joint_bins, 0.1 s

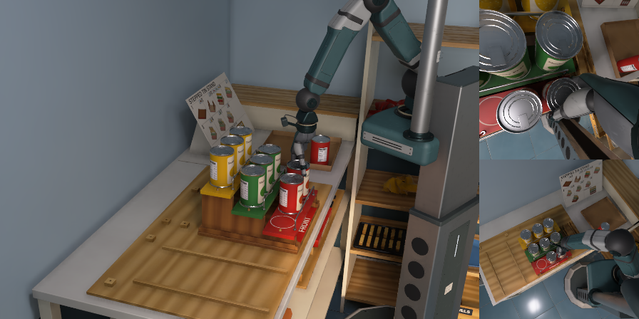R joints -62 30 126 24 91, 215 368 173, -53 29 -80, 70 -38 -60, 86, tips 17 31 127, 24 130 111, 4 134 118. Torso joints 805. Base. Camera -896 1641 969, 68 -61 -41, -67 -75 1

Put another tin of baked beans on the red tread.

128 130 128 127 128 190 128 128 128 128 128 128 128 128 128 128 128 128 128
